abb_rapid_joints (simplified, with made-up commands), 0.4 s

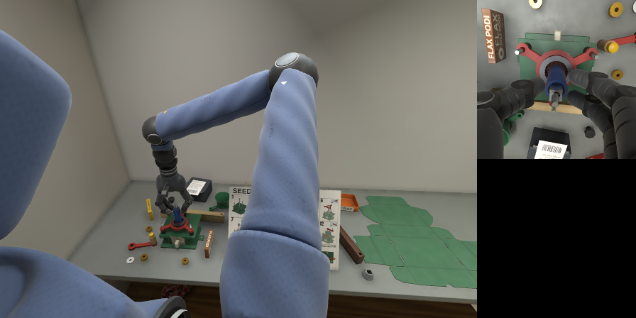R joints 114 6 -111 110 -65 16 96, 621 135 166, 0 0 -100, -12 99 0, 29, tips 0 -26 177, 15 25 178, -15 25 178. Torso joints 684. Base. Camera 10 -239 798, 84 16 -51, 19 -98 -1
MoveAbsJ [114.2,6.4,-111.4,110.2,-64.8,16.0,96.2], v10, fine, tool0;
g_MoveTo 29.1;
Set_thumb [0.0,-26.4,176.7];
Set_index [15.2,25.2,177.9];
Set_middle [-15.2,25.2,177.9];
Set_torso [684.1];
Set_base [0.0,0.0,0.0];

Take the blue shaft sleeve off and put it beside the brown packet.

g_MoveTo 19.3;
Set_thumb [0.0,-23.9,175.9];
Set_index [15.2,17.1,177.9];
Set_middle [-15.2,18.7,177.9];
Set_base [0.0,0.1,0.0];
